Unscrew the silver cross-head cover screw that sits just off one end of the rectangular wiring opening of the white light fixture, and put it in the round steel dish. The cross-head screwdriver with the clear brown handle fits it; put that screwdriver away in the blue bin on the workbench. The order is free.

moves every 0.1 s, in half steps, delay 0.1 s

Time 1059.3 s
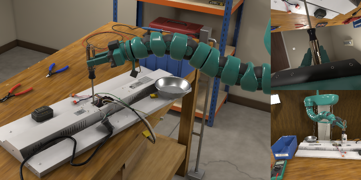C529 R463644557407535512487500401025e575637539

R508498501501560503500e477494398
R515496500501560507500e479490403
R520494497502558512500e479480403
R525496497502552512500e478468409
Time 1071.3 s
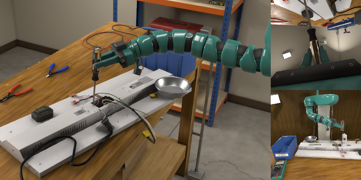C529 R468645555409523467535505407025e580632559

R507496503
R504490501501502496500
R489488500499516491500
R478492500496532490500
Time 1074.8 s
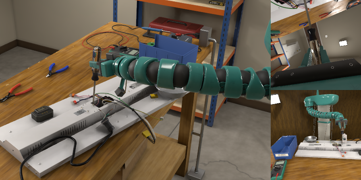C529 R468645557432524569428496431025e567633506

R487510501499476491500e510520530
R488510502499474491500e510522539
R490510503499472491500e512522546
R491510501501472492500e513520548
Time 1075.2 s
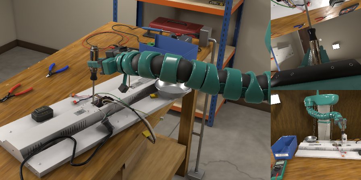C529 R466645558423529557440498420025e569636512

R491510501500474494500
R493510501500476494500
R495510502501476496500
R497510501501478496500
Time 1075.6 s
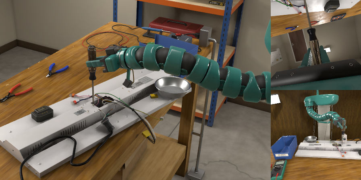C529 R464645558415532542456499410025e572639521

R497510501501480496500
R497510501501480496500
R499510502501480498500
R499510502501482498500
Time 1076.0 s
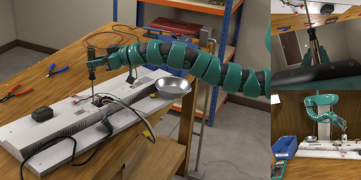C529 R463645558410533528470499405025e574639530

R500510500503482499500
R501510498503482499500
R503510499503482499500
R503508499503482497500
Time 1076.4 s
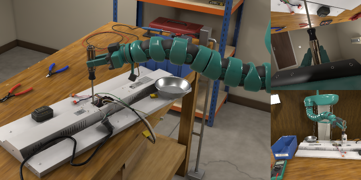C529 R463645558407533517482499402025e576637537

R503508499503482497500
R503508497503482497500
R505510498503482499500
R507510499503482499500
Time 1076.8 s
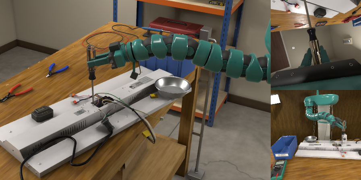C529 R463645557405531505495499400025e579633545

R507510499503482497500
R506510496503480497500
R506510496503480499500
R509510495504478500500
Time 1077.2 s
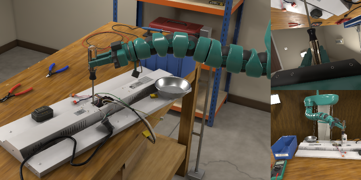C529 R464645557405529492508499400025e580633551

R509510493506478500500
R512510492506476502500
R513510494506474502500
R513512494506476502500
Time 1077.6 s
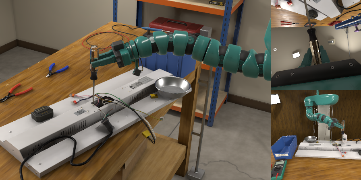C529 R466645556406526478523501403025e580634556

R510510496506482502500
R506510496504490500500
hold
hold
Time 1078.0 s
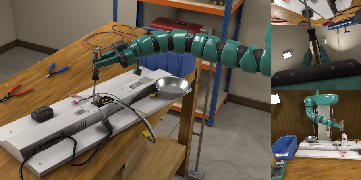C529 R468645556409522466535504407025e580632559

R504506500
R506504500
R506496502
R502490501502502494500
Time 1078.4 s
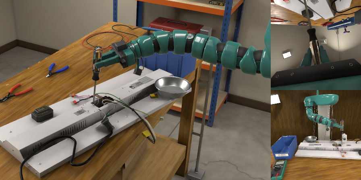C529 R469645555409522466536505407025e580633559

R491488501499516491500
R481492499497532490500
R479494498497542492500
R484496502497546492500
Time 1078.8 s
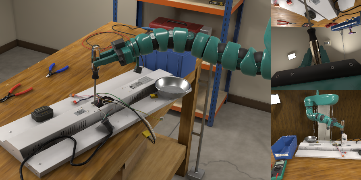C529 R466644556407528476525503403025e580633556

R487496506497548492500
R491496507498552495500
R497500503501556498500e480516401
R504498501502560501500
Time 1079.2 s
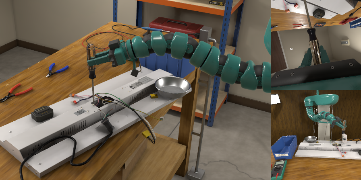C529 R463644557406534507492500400025e576637539

R509496499500560504500e478498399
R515496500501560507500e479490403
R520496497503560510500e478478405
R525496497504554512500e475468408
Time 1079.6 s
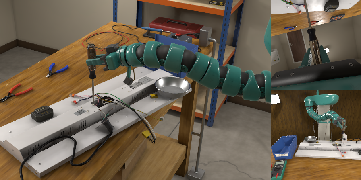C529 R464644558417532545452499412025e571638520

R525494493503544514500e481460425
R519496495501528509500e488466461
R512498498500512504500e495484485
Re500494496
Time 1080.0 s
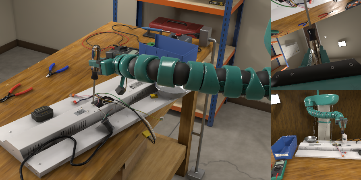C529 R468644557432525569428496431025e567631505

hold
hold
R503498499
hold
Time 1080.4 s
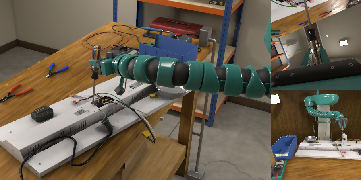C529 R468644557433524570427496432025e567630505

R503500499
R503504497
R503508497
R503512499
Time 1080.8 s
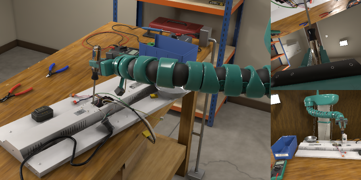C529 R468645557433524570427496432025e567630505

R500510500499496497500
R496510500500488496500
R491510501499480493500
R490510503499476491500
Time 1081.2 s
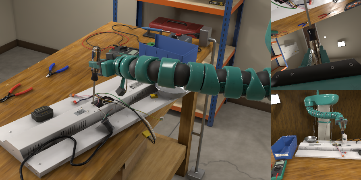C529 R467645557429525566431497427025e567633506

R490510504499474491500
R490510504499474491500
R490510504501474492500
R492510503500474494500
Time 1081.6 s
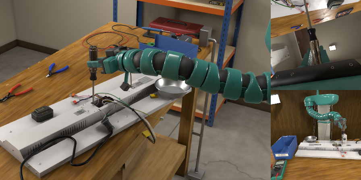C529 R465645557420530552446499416025e570637514

R494510504500474494500
R497510503501476496500
R497510501501478496500
R497510501501480496500
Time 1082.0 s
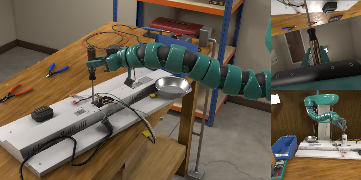C529 R464645558413532537461499408025e572639524

R497510501501480496500
R499510502501480496500
R499510502501482498500
R502510501501482498500
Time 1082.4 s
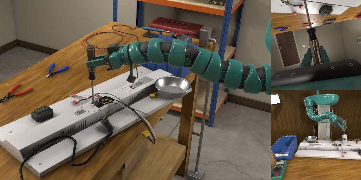C529 R463645558409533524474499403025e575638532

R503510499503482499500
R503508499503482497500
R501508498503482497500
R503510499501482496500
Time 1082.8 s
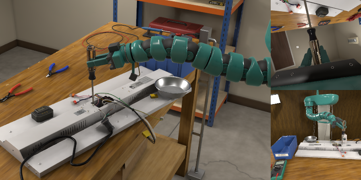C529 R463645557406532513486499401025e577635540

R505510498501482498500
R507510499503482497500
R506510500501482496500
R505510498501482496500
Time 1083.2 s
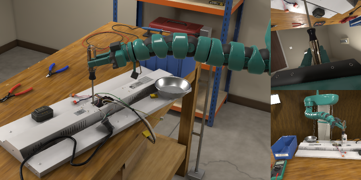C529 R464645557405530501499499400025e580630548

R506510496503482499500
R507510494504480500500
R509510495504478501500
R509510493506478502500
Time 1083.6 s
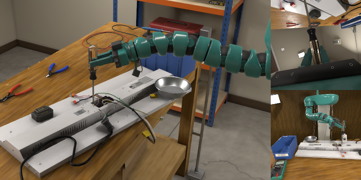C529 R465645557405529488513499401025e580633552

R512510492506476502500
R512510492506474502500
R511512494506476502500
R510510496506482502500
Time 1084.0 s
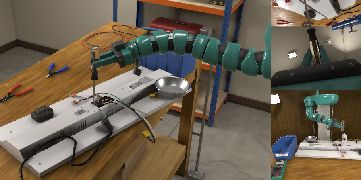C529 R467645556407525472529503404025e580633557

R506510496504490500500
hold
hold
hold
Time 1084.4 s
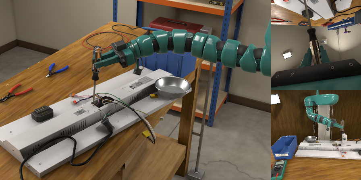C529 R468645555409523467535505407025e580631559

R504506500
R508504501
R507496503
R502490501501502496500
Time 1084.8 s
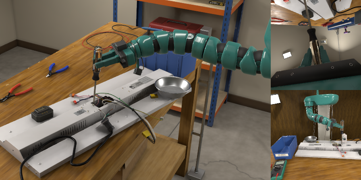C529 R469645555409523467535505407025e580633559

R489488500499516493500
R479490498496530490500
R479494498497540490500
R486498503497546492500
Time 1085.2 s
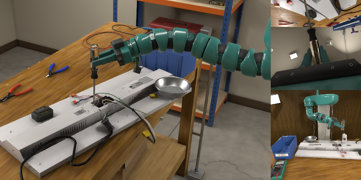C529 R466644556407529479522502402025e579633556

R489496506496550494500
R491498507498552495500
R497500503501556496500e479512403
R503498503502560501500
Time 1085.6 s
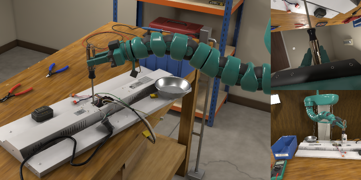C529 R463644557407534512487500401025e576637539

R510496502500560504500e477500398
R517498500501560507500e480494401
R520496497503560510500e479478403
R523496496503554514500e477468409
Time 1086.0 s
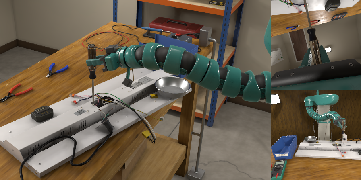C529 R465644558419531549448499415025e571638520

R524494495503546514500e480454427
R520498497501528509500
hold
hold
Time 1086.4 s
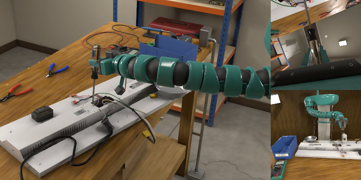C529 R468643557432524570428495431025e567631505

R503500497500502500500
hold
R503498497
hold
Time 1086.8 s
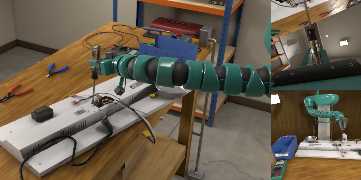C529 R468644557433525570427495432025e567630505

R503498499
R503502499
R503506499
R503512499
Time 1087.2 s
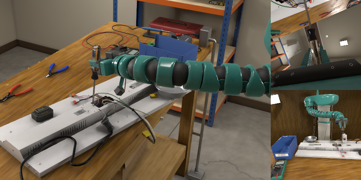C529 R468644557433525570427495432025e567630505

R503512499500496500500
R498510499499492497500
R493510501500486494500
R490510503499478491500
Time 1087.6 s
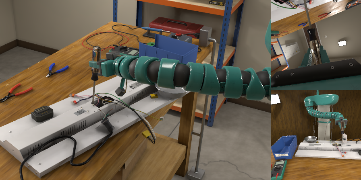C529 R468645557431525568430496429025e567633506

R490510503499474491500
R490510503499472491500
R490510503501474492500
R490510503501474492500
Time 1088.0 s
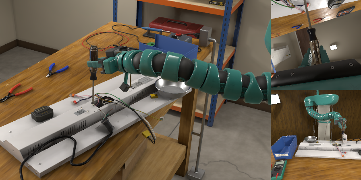C529 R466645558421529553444498417025e570638513

R493510501502474494500
R495510502502474494500
R497510503501476496500
R497510503501480496500
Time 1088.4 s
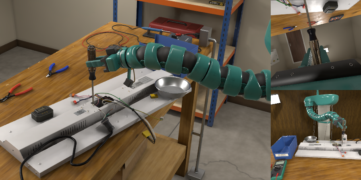C529 R464645558413532538460499409025e572639523

R497510501501480496500
R497510501501480496500
R500510500501482498500
R502510501501482498500e512498535
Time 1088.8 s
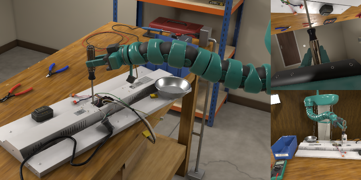C529 R463645558409533526473499404025e575637532

R501510498501482496500e510490534
R501510498501482496500e510480541
R501508496503482497500
R503508499503482497500
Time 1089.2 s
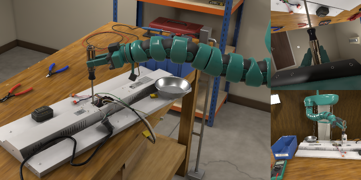C529 R463645557406532514485499401025e577635539

R503510497503482497500
R505510498503482499500
R507510499501482498500
R506510500501482496500
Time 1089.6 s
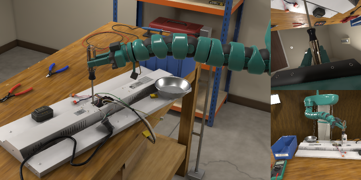C529 R464645557405530502497499400025e580630547

R506510496503482497500
R507510494504480500500
R507510494504480500500
R509510495504478501500
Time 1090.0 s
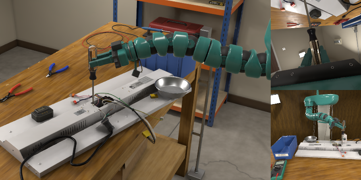C529 R465645557405529490511499401025e580633551

R511510494506476502500
R512510492506474502500
R512512492507476503500
R512512492506480502500
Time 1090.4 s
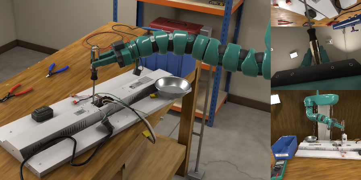C529 R467645556407525474527502404025e580634556

R509510495504486501500
R503510497503492499500
hold
R501508498
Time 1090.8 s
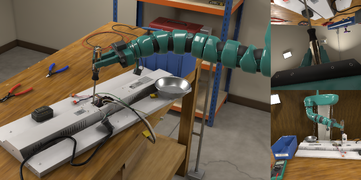C529 R468645555408522467535504406025e580632559

hold
hold
R504506500
R508504501
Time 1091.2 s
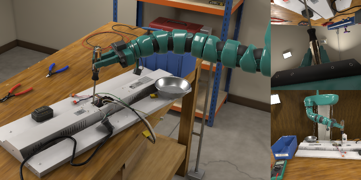C529 R468645555408523467535505407025e580632559

R508496501
R503490499502502494500
R489488500499516491500
R478490500497530490500
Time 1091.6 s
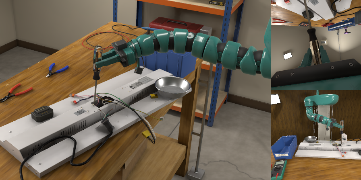C529 R468644556408525469534504406025e580633559

R479494498497540490500
R484498502497546492500
R489498506496550494500
R493500506498552495500
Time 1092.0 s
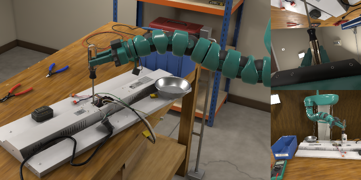C529 R464644556405532495506500400025e578636549

R499500504501556496500e480512406
R501498503503560499500
R507496503500560504500
R515496500501560509500e477494396
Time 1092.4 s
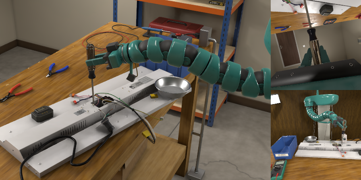C529 R463644558411534531467500406025e573638530

R522496498502560512500e478482405
R525496497504554512500e477468413
R526496495504546512500e479458429
R519498495501528509500
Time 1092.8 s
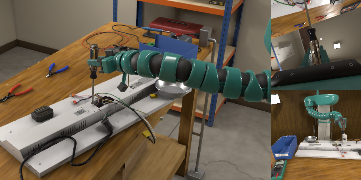C529 R467643558428526564433497426025e569635510

R510498496
hold
R503500499500502500500
hold
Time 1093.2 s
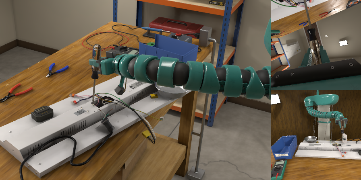C529 R468643558433524570427495431025e567631505

R503498497500500500500
hold
hold
hold
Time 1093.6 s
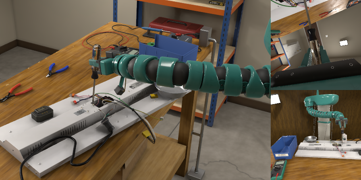C529 R468643557433524570427495432025e567630505

hold
hold
hold
R501498496
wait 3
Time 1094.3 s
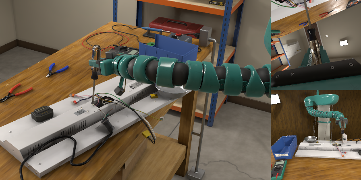C529 R468644557433524570427495432025e567630505

R504500500
R504504500
R503510499
R503512499
R500510500499494497500
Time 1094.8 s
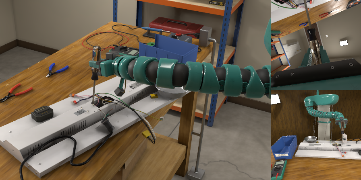C529 R468645557433524570427495432025e567631505

R496510500498488495500
R491510501499480491500
R489510500500476489500
R488510502499474491500
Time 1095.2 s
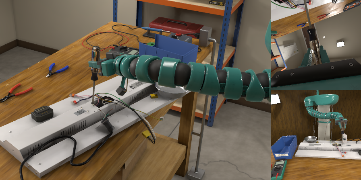C529 R467645557428526564433497426025e568635508

R490510503499472491500
R490510503500472494500
R491510501500474494500
R493510501500476494500
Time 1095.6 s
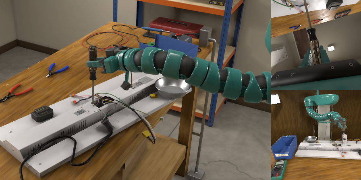C529 R465645557418530549448499414025e571638518

R495510502501476496500
R497510501501478496500
R497510501501480496500
R498510499501480496500e509500536
